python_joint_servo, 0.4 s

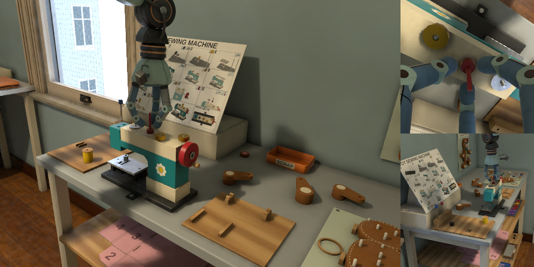R joints 23 22 99 0 56 -113, 426 -199 181, -9 -2 -100, 1 100 -2, 26, tips 0 -21 147, 19 10 146, -19 11 146. Torso joints 271. Base. Camera -86 -706 435, 76 53 -37, 59 -81 5
arm.servo_j([0.406, 0.384, 1.723, 0.008, 0.976, -1.965])
arm.gripper.move(0.026)
arm.move_thumb(0.000, -0.021, 0.147)
arm.move_index(0.019, 0.010, 0.146)
arm.move_middle(-0.019, 0.011, 0.146)
torso.move(0.271)
base.move(0.000, 0.000, 0.000)

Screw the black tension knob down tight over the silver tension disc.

arm.servo_j([0.408, 0.354, 1.699, 0.008, 1.030, -1.967])
arm.move_thumb(0.000, -0.020, 0.146)
arm.move_index(0.020, 0.011, 0.146)
arm.move_middle(-0.019, 0.010, 0.146)
